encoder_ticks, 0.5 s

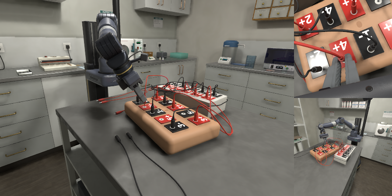R joints 29 75 25 31 87 -104, 686 -212 953, 17 50 -85, 95 -31 1, 11. Torso joints 549. Base. Camera 1148 -602 1170, -70 63 -34, 66 75 2
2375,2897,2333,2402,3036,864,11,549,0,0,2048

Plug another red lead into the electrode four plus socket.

2374,2909,2334,2402,3023,857,0,549,0,0,2048
